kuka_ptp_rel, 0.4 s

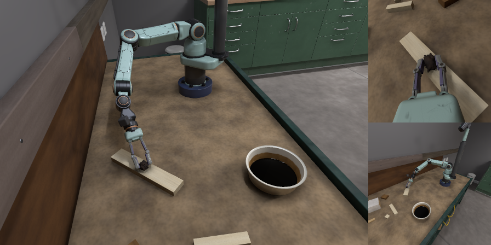R joints 30 85 59 77 8 15 92, 540 145 778, 40 67 -62, 86 -52 0, 26. Camera 868 547 1293, -65 -47 -60, -56 83 -4

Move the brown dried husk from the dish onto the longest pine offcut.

GRIP(56.5)
